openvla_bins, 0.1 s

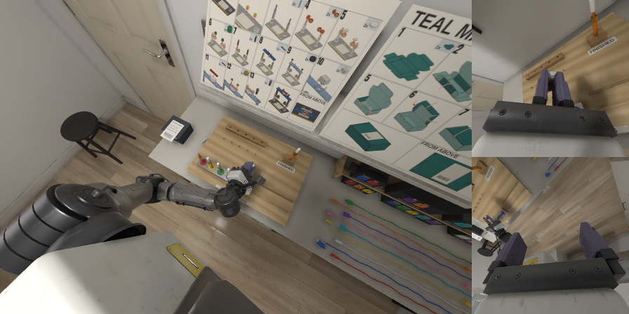R 348 212 151, 0 36 93, 50 81 -32, 94. L 54 39 618, 46 -62 64, 47 78 41, 12. Base. Head 37 69. Camera 813, 0 -36 -93

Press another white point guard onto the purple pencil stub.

128 128 128 128 128 128 255 120 133 123 126 155 108 0 128 128 128 128 128
